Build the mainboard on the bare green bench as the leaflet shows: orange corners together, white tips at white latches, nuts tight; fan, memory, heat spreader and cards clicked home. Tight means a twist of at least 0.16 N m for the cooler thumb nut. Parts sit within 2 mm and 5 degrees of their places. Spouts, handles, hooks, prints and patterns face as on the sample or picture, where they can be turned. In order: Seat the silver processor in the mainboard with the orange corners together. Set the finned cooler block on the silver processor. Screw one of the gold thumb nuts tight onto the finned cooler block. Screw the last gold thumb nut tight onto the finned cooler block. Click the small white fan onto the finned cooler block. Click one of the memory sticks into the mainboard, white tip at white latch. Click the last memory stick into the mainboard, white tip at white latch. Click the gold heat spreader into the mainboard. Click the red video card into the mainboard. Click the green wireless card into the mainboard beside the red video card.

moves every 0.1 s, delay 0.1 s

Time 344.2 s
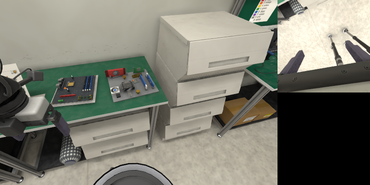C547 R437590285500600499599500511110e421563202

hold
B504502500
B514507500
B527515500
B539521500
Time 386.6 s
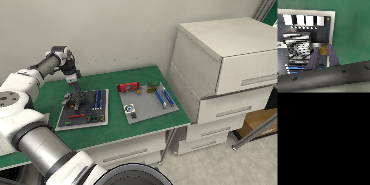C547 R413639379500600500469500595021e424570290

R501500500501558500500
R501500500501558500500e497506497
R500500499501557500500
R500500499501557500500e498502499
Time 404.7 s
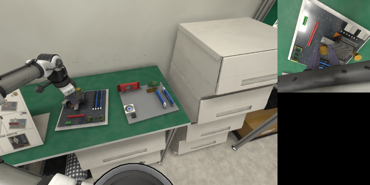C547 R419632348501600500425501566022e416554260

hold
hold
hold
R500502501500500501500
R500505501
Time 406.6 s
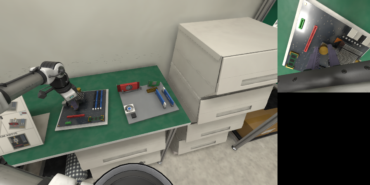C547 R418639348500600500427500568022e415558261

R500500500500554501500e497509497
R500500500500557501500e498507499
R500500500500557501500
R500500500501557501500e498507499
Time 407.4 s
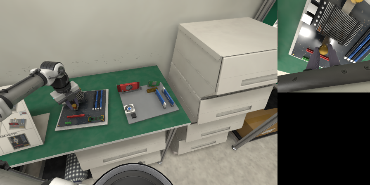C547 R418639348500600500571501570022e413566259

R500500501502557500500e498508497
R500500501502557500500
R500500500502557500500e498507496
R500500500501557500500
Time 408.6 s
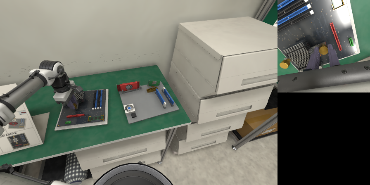C547 R418639348500600499476499403022e412574258

R500499500501557500500e500502501
R500499500501557500500
R500499500501557500500e499505498
R500499500501554500510
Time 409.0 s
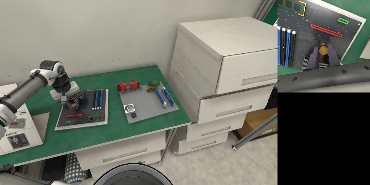C547 R418639348500600499417499444022e411574258

R501499500501535500500e500499501
hold
hold
R499500500500496499500
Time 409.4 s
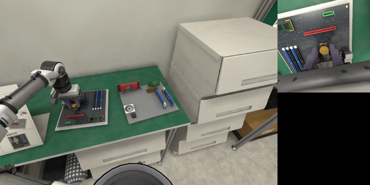C547 R418639348500600499402500482032e411575258

R499501500500477499500
R500500500500456500500e500498499
R500500500500445500500
R500500500500443500500e500496499
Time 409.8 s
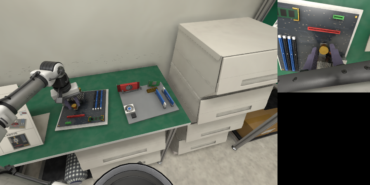C547 R418639348500600500418500443032e411576258

R500501500500443499500
R500500500500443500500e501493501
R500500500499443500500
R501499500499443500500e501493501
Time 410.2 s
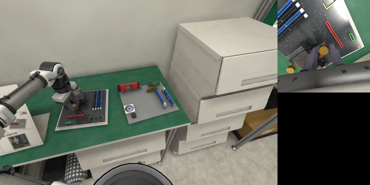C547 R418639348500600500497500400032e412573258

R500499500500442499500
R500500500500442500500e500496498
R500501500500443500500e501493501
R500500501500443500500
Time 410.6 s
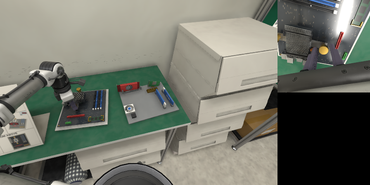C547 R418639348500600501572500431032e412571258

R500500500500443499500e501493500
R500500500500443499500
R500500500500443500500e501493501
R500500500499443500500
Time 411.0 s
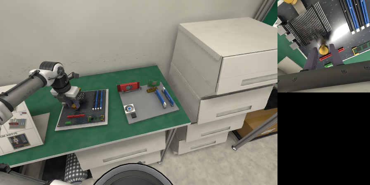C547 R418639348500600501600500507032e412569258

R500500500500443499500e502491503
R500500500500443499500
R500499500500442500500
R500500499499442500500e502491502
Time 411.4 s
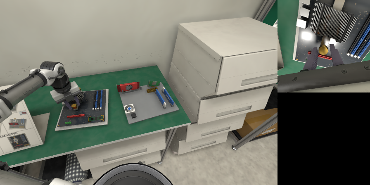C547 R418639348500600501570500571032e413566259

R499501499500443500500
R499500500500443500500e503489503
R500500500500443499500
R500499500500443499500e503490503
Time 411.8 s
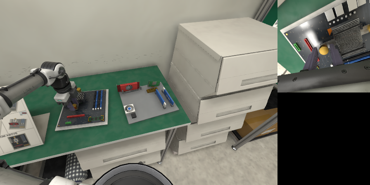C547 R417639348499600500484500599032e414561260

R501500500500443500500
R501500500500447500500e503490503
R500500500500466500500
R499500500500487500500
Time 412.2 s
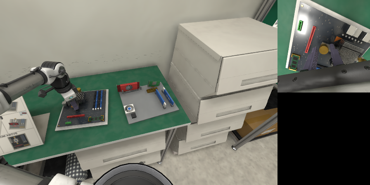C547 R418639348499600500426500567032e415559261

R500500500500498500500
R500500500500500500468
hold
hold
hold
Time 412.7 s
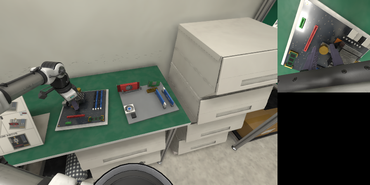C547 R418640348499600499423500563031e415558261

hold
hold
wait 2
R500500500500523500500
R500500500500546500500e498507498
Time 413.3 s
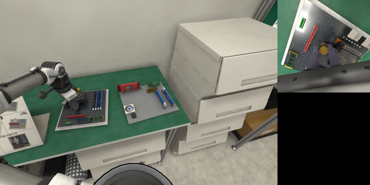C547 R418640348499600499425500566022e415558261

R500500500500556500500
R500500500500557500500e497510497
R500500500500558500500
R500500500501557500500e498507498
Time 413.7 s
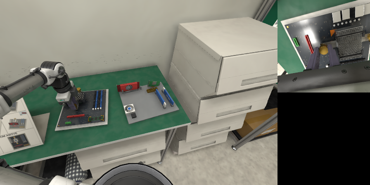C547 R418639348499600500495500600022e414562260

R500500500501557500500
R500500500501557500500
R500500501501557500500e498508498
R500500501501557500500
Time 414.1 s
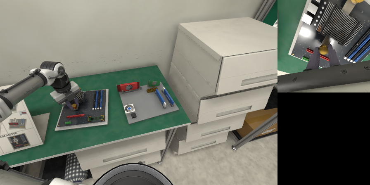C547 R418639348500600500571500571022e413566259

R500500501501558500500e499505498
R500499501501558500500
R500499500501557500500
R500499500501557500500e498508497
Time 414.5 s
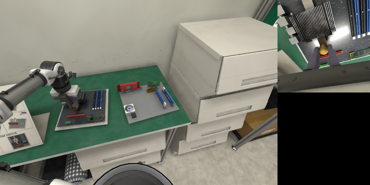C547 R418639348500600500600500495022e412568259

R501499501501557500500e499504498
R501499501501557500500
R501499501501557500500e499506498
R500499500501558499500
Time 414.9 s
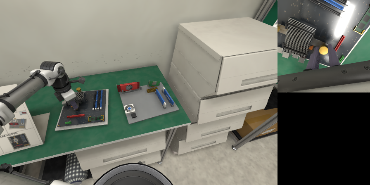C547 R418639348500600500564500423022e412571258

R500499500501558499500e499505498
R501499500501557499500
R501499500501557500500e500502500
R501499500501557500500
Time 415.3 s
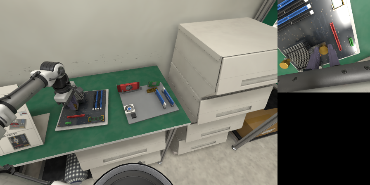C547 R418639348500600499476499403022e412574258

R501499500501557499500e499504498
R500499500501557499500
R500499500501558500500e500502501
R500499500501554500510
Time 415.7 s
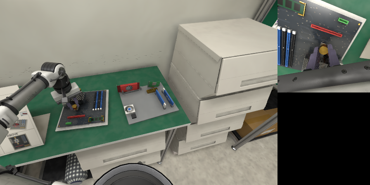C547 R418641348500600499417499444022e411576258

R501499500500534499500
R500499500500513499500
hold
hold
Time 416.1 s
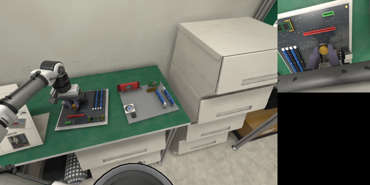C547 R418639348500600499402500482030e411576259

hold
R500500500500496500500
R500500500500477500500e500497499
R501500500500456500500
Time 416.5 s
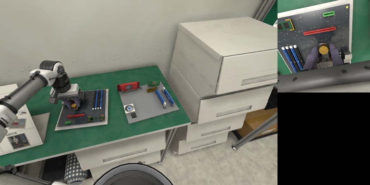C547 R418639348500600499405500469032e411576258

R500500500500445500500e500496499
R500500500500443500500
R500500500500443500500e500496499
R501501500500443499500e501493501
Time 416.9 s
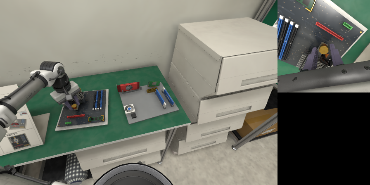C547 R418640348500600500457500410032e411575258

R500500500500442499500
R500500500500442500500
R500499500499443500500e500496499
R500500500499443500500e501492502
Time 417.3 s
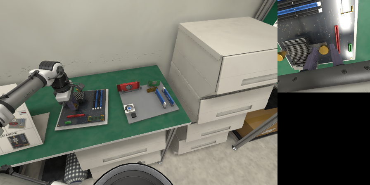C547 R418639348501600500538500408032e412573258

R500500500500443500500
R500501500500443500500e501494501
R500500500500443499500
R500499500500443499500e501493501
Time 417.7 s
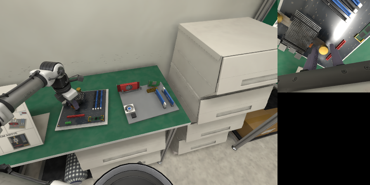C547 R418639348500600500590500456032e412571258

R500500500500443500500
R500500500500443500500e502491503
R500501500500443499500
R499500500500442499500e502491503
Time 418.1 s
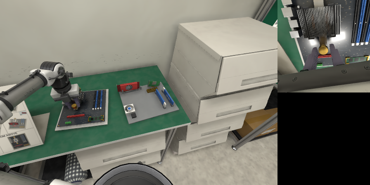C547 R418639348500600501589500546032e412567258

R500500500500442500500
R500499500499443500500
R500500500500443499500e502492502
R500500500500443499500
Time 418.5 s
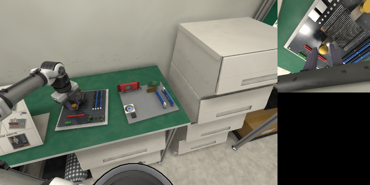C547 R418639348499600500535500594032e413565259

R500500500500443500500e503489503
R500500500499443500500
R500500500500443500500e503490503
R500500500500447500500
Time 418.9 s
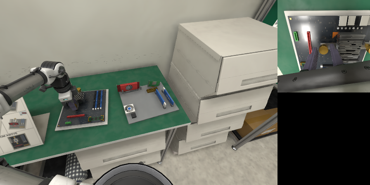C547 R418639348499600499454500589032e414561260

R500499500500466500500
hold
R500501499500498500500
R500500499500500500468
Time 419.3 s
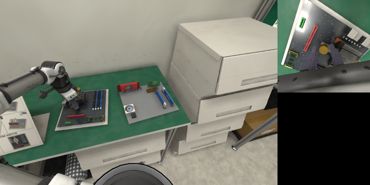C547 R418639348499600499423500563032e415559261

R500500500
hold
hold
hold
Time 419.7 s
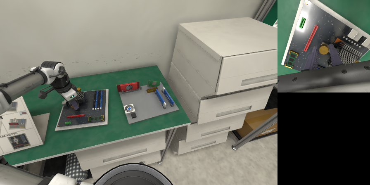C547 R418639348499600499423500564022e415559261

hold
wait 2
R500500500500523500500e499503499
R500500500500546500500
R500500500500556500500e497509497
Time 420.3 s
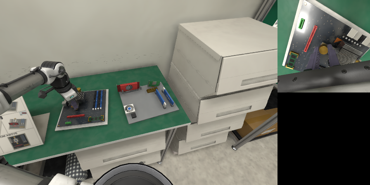C547 R418639348499600499438500579021e414561260

R500500500500557500500
R500500500501557500500e498507498
R500500500501557500500
R500500500501557500500e498507497
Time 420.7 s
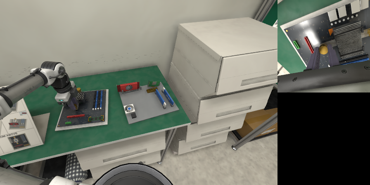C547 R418639348499600500516500599021e413564259

R500500500501557500500
R500500500501558500500e498508498
R500500501501558500500
R500500501501557500500e498509498
